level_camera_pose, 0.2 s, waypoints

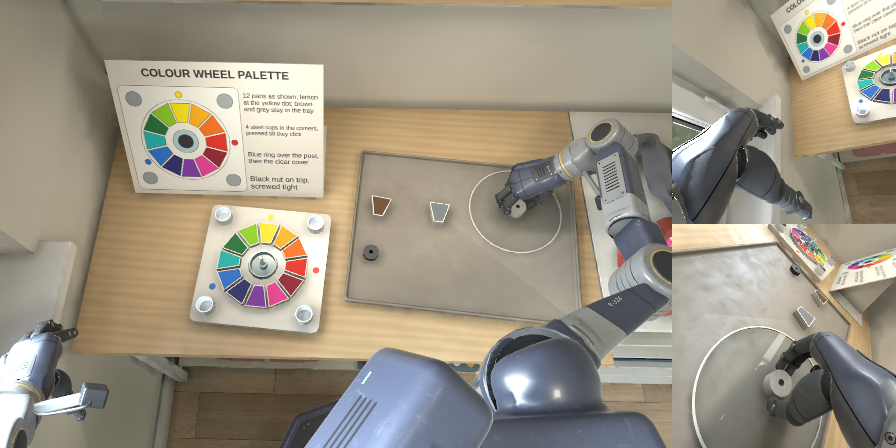R 391 1056 522, 0 100 0, -99 0 -10, 36, tips 15 20 124, 24 71 125, 6 71 125, -10 40 66, -22 39 60. L -376 795 130, 0 100 0, 33 0 -94, 96, tips 15 12 123, 21 -106 124, 4 -106 125, -13 -107 122, -28 -104 102. Base. Camera 1847, 0 91 41, 100 0 0
R598764381500600500401500490036t500500500i500500500m500500500r500500500l500500500 L406699283500600500533500406096t500500500i500500500m500500500r500500500l500500500 B500500500

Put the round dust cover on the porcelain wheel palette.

R598765381500600500401500490029t500504500i500496500m500499500 L406699282500600500533500406096
